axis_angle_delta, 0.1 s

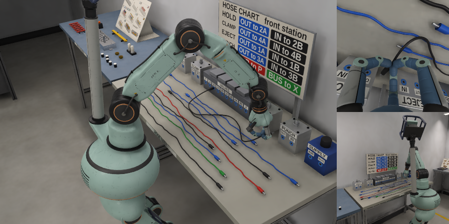R 485 -246 46, 18 -1 -98, 15 99 2, 1, tips 0 -12 133, 8 4 133, -4 4 132. Base. Camera -385 -1133 1004, 36 75 -56, 88 -48 -7

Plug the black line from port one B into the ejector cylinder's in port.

position: -1.2 3.0 0.7; rotation: -0.04 0.25 0.97 7.3; gripper: 0.0; thumb: 0.0 0.7 -0.4; index: -0.8 -0.4 -0.6; middle: 0.7 -0.6 -0.6
base: 0.0 0.0 0.0
